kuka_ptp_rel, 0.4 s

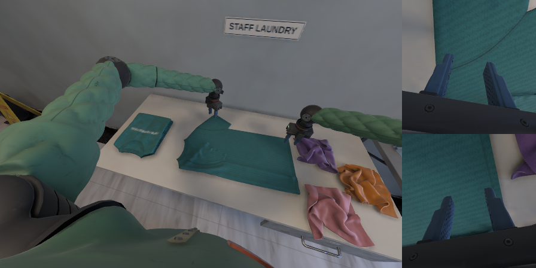R joints 84 52 -109 98 82 -67 50, 772 -331 919, 0 0 -100, -3 -100 0, 42. L joints 84 31 -108 81 88 -68 15, 877 154 918, 0 0 -100, -59 -81 0, 42. Torso joints 832. Base. Head 16 49. Camera 141 20 1587, 62 18 -76, 28 -96 0

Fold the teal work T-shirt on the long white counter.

R: PTP_REL {A1 -0.33, A2 -3.62, A3 1.42, A4 -7.18, A5 2.49, A6 -0.37, A7 -3.29}
R: GRIP(46.4)
L: PTP_REL {A1 -0.35, A2 -4.23, A3 0.83, A4 -7.55, A5 2.62, A6 -0.57, A7 -3.36}
L: GRIP(46.4)
